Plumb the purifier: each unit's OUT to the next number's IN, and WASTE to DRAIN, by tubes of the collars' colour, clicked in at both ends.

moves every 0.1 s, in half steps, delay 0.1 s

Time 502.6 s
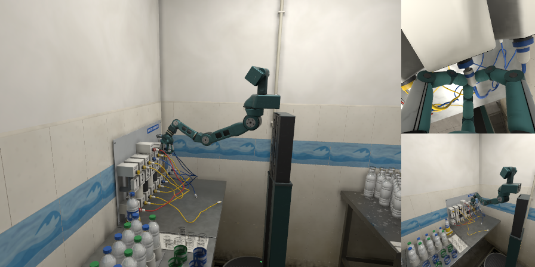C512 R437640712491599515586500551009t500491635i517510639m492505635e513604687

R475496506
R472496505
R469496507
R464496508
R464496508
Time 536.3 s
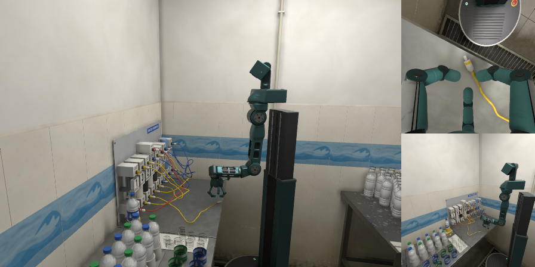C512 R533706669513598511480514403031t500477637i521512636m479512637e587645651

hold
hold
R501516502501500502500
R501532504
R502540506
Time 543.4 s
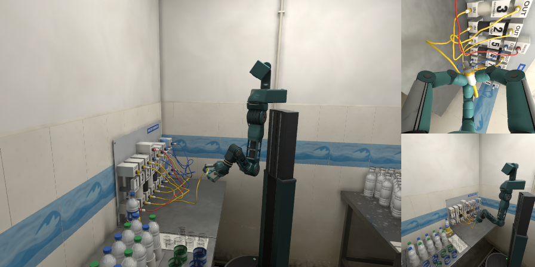C512 R505642617427550546490426566009t500491635i517510638m493504635e579644639

R412436426457542510500i475486482
R406436434456544508500t500512490i473485479m516491485
R402440444456546506500t500514489i472484477m518490483
R400458459453546502500t500515488i471483476m519489482
R403478470454546500500
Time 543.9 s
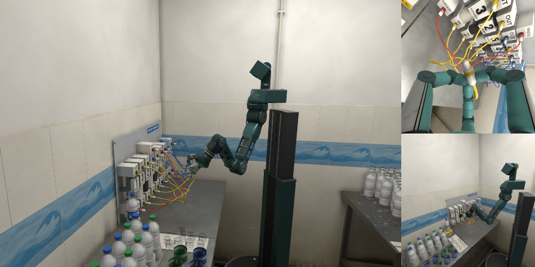C512 R481628601444566550526456586008t500491635i517510638m493504635e553630618

R422496486463538500500
R447506496473526499500
R475508500485512500500
Rt500513489i472484478m517490483
Rt500510492i476486483m513492488
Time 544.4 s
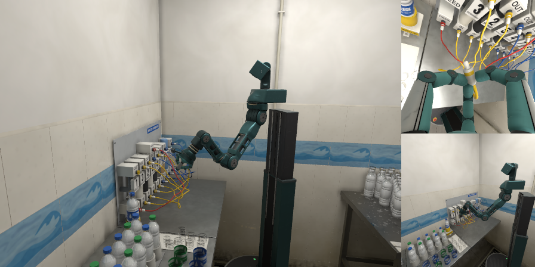C512 R469628599455576546544474586008t500491635i517510638m493504635e543624617

hold
R500502500
hold
hold
B504500500
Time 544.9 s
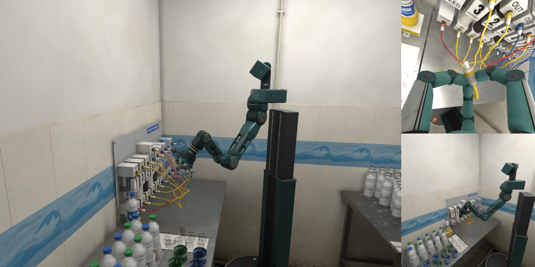C512 R469629599454576546544474586008t500491635i518510639m493504635e544624617

B516500500
B530500499
B538500498
B533500498
B518500498
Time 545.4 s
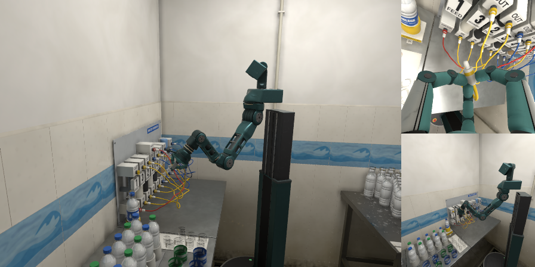C512 R457628596454576546543474586008t500491635i518510639m493504635e531624613

hold
hold
hold
hold
hold
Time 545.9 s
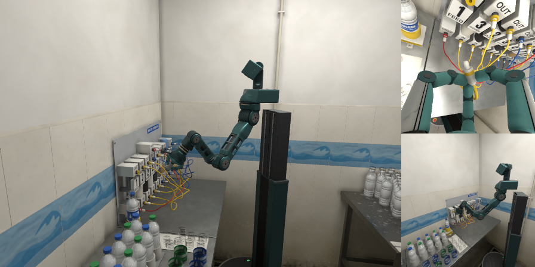C512 R458627596454575546544474586008t500491635i518510639m493504635e530624613

hold
hold
hold
hold
hold
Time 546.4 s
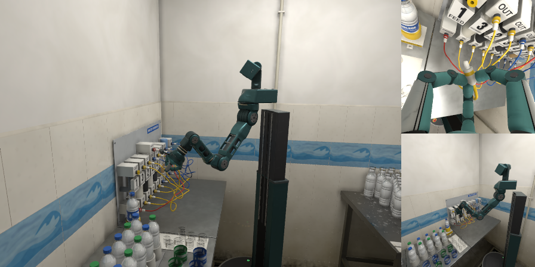C512 R455629596454576547544474586008t500491635i518510639m493504635e530624613

B500500500
hold
hold
hold
hold
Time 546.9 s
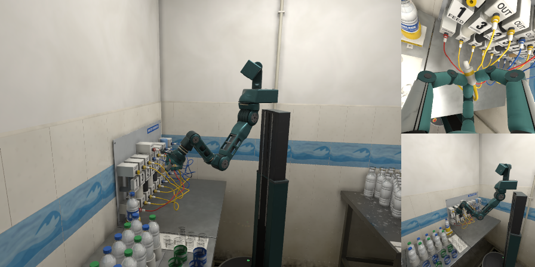C512 R455629596454576546544474586008t500491635i518510639m493504635e530624613

hold
R486504502491510498500
R464514504483520498500
R441524506472530497500
R432528508466536497500t500511491i475485481m514492487
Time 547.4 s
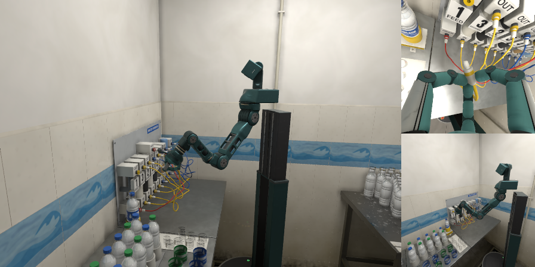C512 R450631596461581543554482582008t500491635i518510639m493504635e526621614

R426526512462540496500t500512490i473484479m516491485
R425524512460540496500t500514488i471483476m518490482
R416522512459540495500i470483475m519489481
R411520514461538494500t500515488
R420516511469530494500
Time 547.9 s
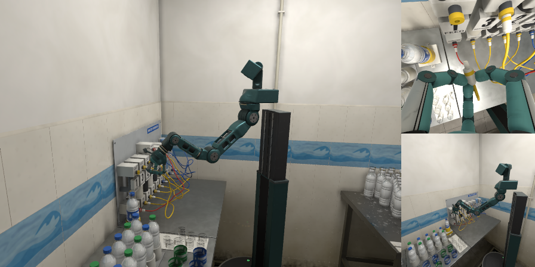C512 R430638599477594524580504560008t500491635i517510639m493504635e512611620

R440510508478520494500
R468504503
hold
R502500499499500502500t500513489i472484477m517490483
Rt500510492i476486483m513492488
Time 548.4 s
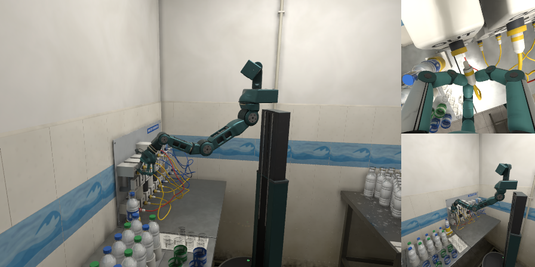C512 R422639600482597516585507552008t500491635i517510639m493504635e507604622

hold
hold
hold
hold
hold
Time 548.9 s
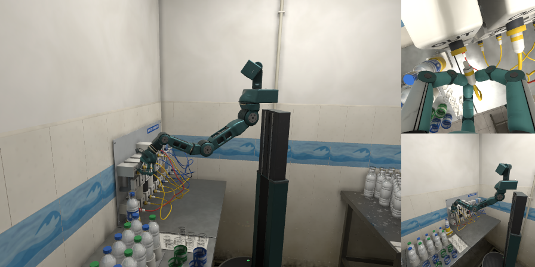C512 R422639600481597516585508552008t500491635i518510639m493504635e507604622

hold
hold
hold
hold
R498500499495500497500
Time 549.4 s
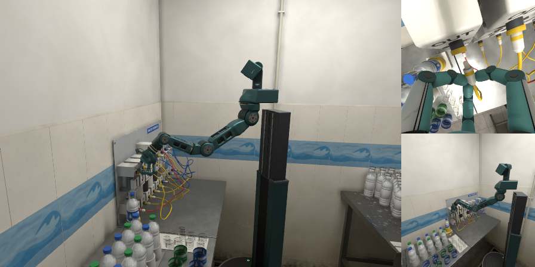C512 R422639600481597516585508552008t500491635i518510639m493504635e507605622

R493500498490500494500
R491498498488498495500
R491498498486498495500
R494502500486500495500
R492502500488500495500
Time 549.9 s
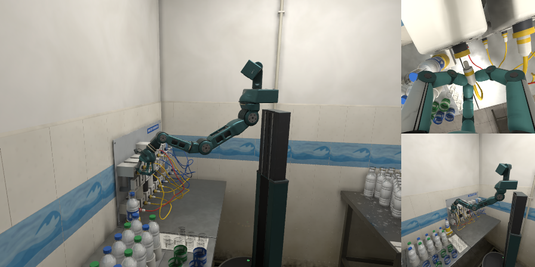C512 R420640600485599506585510552008t500491635i518510639m493504635e504602624

R491500498
R489498499
R490500501
R490500501
R488498501
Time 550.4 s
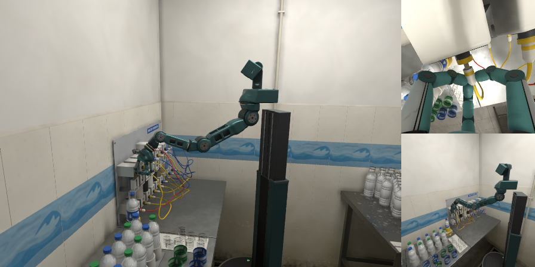C512 R418640600487599503585510552008t500491635i518510639m493504635e502599625

R488498501t500511491i475485481m514492487
R488498501t500512489i473484478m516491484
Rt500514488i471483475m518490482
Rt500515487i470483474m519489481
hold
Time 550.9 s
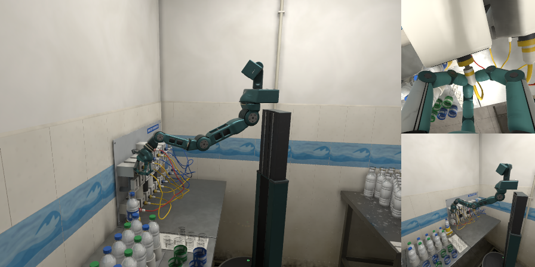C512 R417640600487599503585510552008t500491635i518510639m493504635e501597625

hold
R484498502
R478498504
R474496505
R472496505
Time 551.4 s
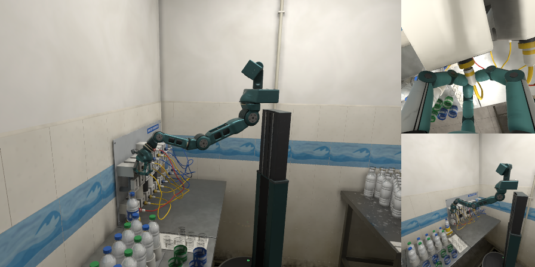C512 R416640600487599503585509552008t500492635i518510639m493504635e500595625

R469496506
R465496508
hold
hold
R473496507
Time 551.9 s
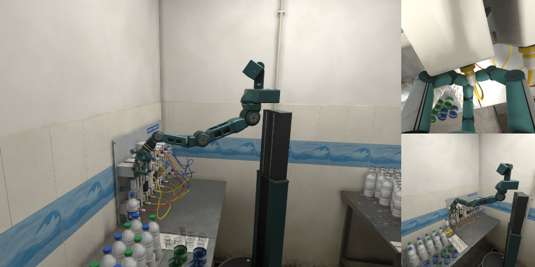C512 R415640600488599503585509551008t500492635i518510639m493504635e499591625

hold
R474496505
R476496504
R482496503
R490498501
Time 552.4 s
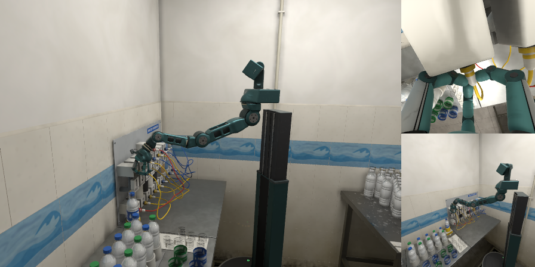C512 R415640600487599503585510552008t500492635i518510639m493504635e499593625

R500498500
R508500498
R508500498
hold
hold
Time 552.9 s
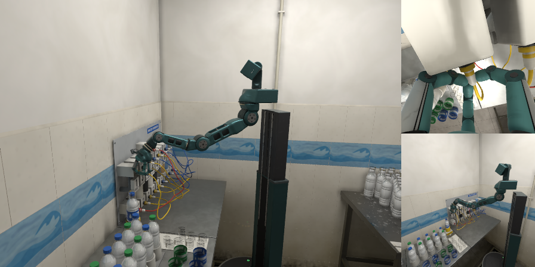C512 R415640600486599503585510552008t500492635i518510639m494504635e501597625

Rt500514488i470483475
R504500499t500507492i476486482m512493488
Rt500495498i490494492m498501497
R504500501t500486501i501501497m487507501
Rt500485502i503502497m485508502
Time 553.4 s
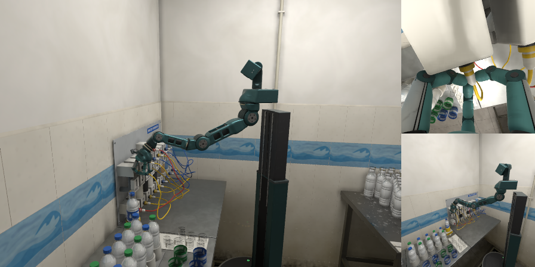C512 R415640601486599503585510552014t500486634i518510638m491505633e501596625

R504498501t500488503m485509503
R505496503t500496501m491505502
R505492503m498501501
R506486500t500501500i500500501m502499501
R510478499t500501500m502499500
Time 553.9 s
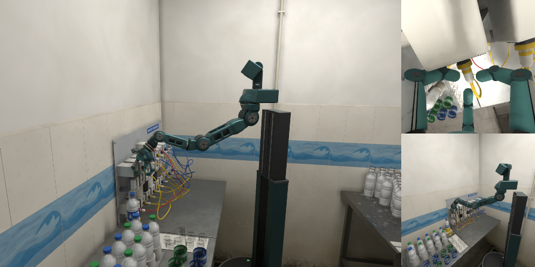C512 R417638601486599503585510552033t500476637i521512636m478513637e501597626

R518472497m502499500
R524470496
R517480495
hold
R500500500
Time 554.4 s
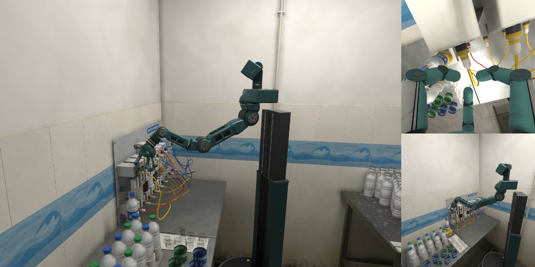C512 R421633600486599503585510552031t500476637i521512637m480512637e503600625

hold
hold
hold
R523496502503500503500t500494500i505503500m495503500
R550490507505500509500t500490501i508505501m491505501
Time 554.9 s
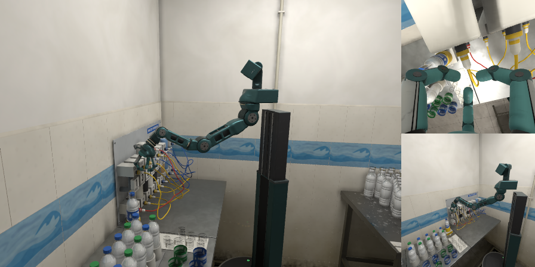C512 R421632600486599504585510552033t500475637i521512637m479512637e504601625

R578488512504500515500
R596484517505500517500
R607482521505500519500
R608480522503502520500
R605482521503500518500
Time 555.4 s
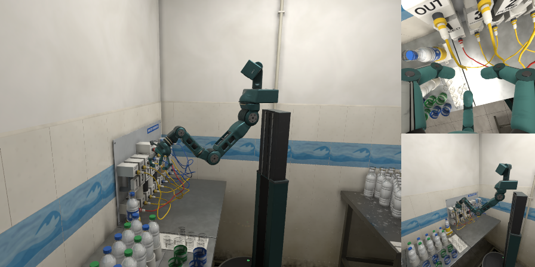C512 R445628605469595507582523552050t500466638i528516638m471517638e521623626

R603482522504500515500
R603482522504500515500
R601482522502500516500
R582486519502500514500
R558488513502500508500
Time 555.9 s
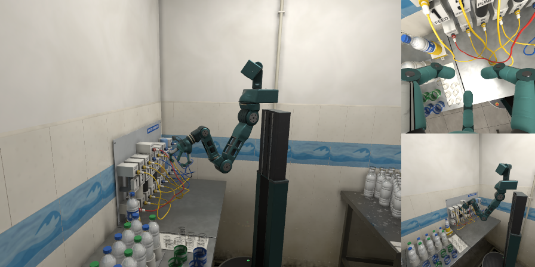C512 R469623610455589509578534553050t500466638i529516638m471517638e539635629

R529494507501500504500
hold
R498502501
hold
R499502496t500499503i502501504m498501504
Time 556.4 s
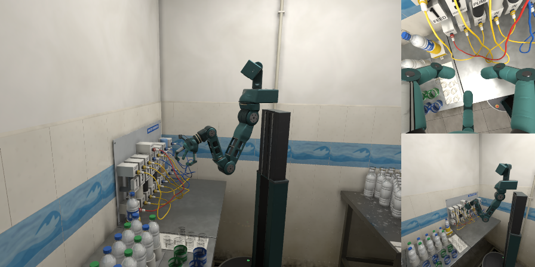C512 R473623611454588509577535553050t500466638i529516638m471517638e541636629

R497516480502494499500t500495509i507504511m493504511
R493536458504488501500t500487514i510506513m490506513
R487558437507482502500t500483511i514508510m486508510
R485574421509478502500t500482506i515509505m485508505
R487582412509476504500t500484501i515509501m485509501
